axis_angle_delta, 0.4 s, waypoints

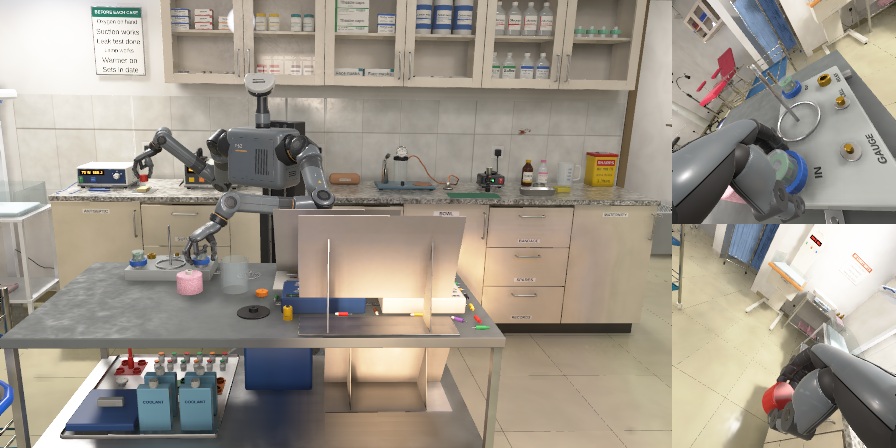R 87 -677 223, 0 0 -100, 45 -90 0, 32, tips 17 21 123, 26 70 125, 6 69 125, -14 43 57. L 601 120 67, -1 1 -100, -82 57 1, 61, tips 17 -8 123, 27 -85 125, 6 -86 124, -13 -40 66. Base. Camera 2041 1393 656, -86 -45 -24, -46 89 2

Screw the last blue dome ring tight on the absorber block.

right position: 0.0 0.0 0.0; gripper: 1.8; thumb: 0.1 1.4 -0.3; index: 0.0 -0.6 -0.2; middle: 0.0 -0.8 -0.3; ring: 0.0 -0.1 0.0
left position: 0.0 -0.2 0.0; rotation: 0.00 -0.01 1.00 39.1; gripper: 5.0; thumb: 0.0 -0.8 0.0; index: 0.0 0.1 0.0; middle: 0.0 0.2 0.0; ring: 0.0 0.0 0.0
base: 0.0 0.0 0.0
